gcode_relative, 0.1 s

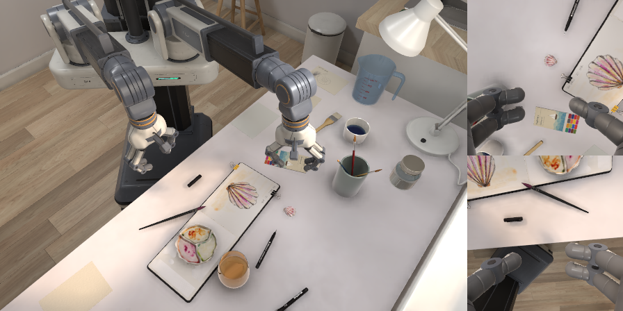R 584 136 933, -1 0 -100, 68 -73 0, 47, tips 0 -35 134, 12 29 131, -12 29 131. L 611 489 915, 11 12 -99, -25 -96 -14, 48, tips 0 36 135, 12 -29 131, -12 -29 131. Camera 1098 310 1623, -60 3 -80, 5 100 -1

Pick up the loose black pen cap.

T1 G91 G1 X-5.5 Y9.1 Z-9.5 A-0.1 B0.0 C-10.3 S36.8
T1 M100 (thumb) 0.0 -0.1 5.6
T1 M100 (index) 0.0 -3.3 -0.7
T1 M100 (middle) 0.0 -3.3 -0.7
T2 G91 G1 X14.4 Y1.8 Z-8.6 A0.4 B-0.4 C-1.2 S36.9
T2 M100 (thumb) 0.0 0.5 4.4
T2 M100 (index) 0.0 2.8 -1.3
T2 M100 (middle) 0.0 2.8 -1.4
